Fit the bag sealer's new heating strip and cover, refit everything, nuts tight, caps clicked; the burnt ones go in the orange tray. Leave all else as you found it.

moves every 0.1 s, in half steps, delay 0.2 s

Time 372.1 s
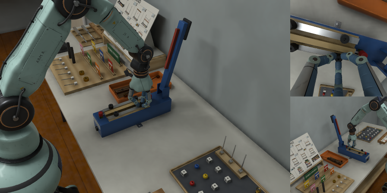C539 R495691476500600499600500503013t500485646i513507646m488507646e445565441

R502500501500616500500
R502500501500618500500
R501500503500616500500
R502500501500616500500
R502500501500616500500
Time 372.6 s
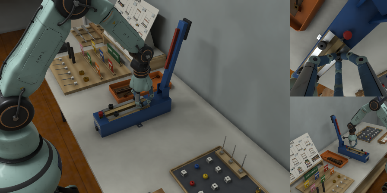C539 R495691476500600500550500413013t500486646i513507646m488507646e446565441

R502500501500618500500
R500500500500612500500
R500500500500592500500
R500500500500568500500t500512493i482490489m518492489
R500500500500538500500t500504498i494496497m506497497
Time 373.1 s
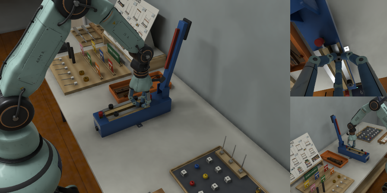C539 R495691476500600500450500414013t500486646i513508646m488507646e445565441

Rt500499500i501501500m499500500
Rt500497500i502502500m497502500
Rt500496500i503502500m496502500
hold
Rt500499500
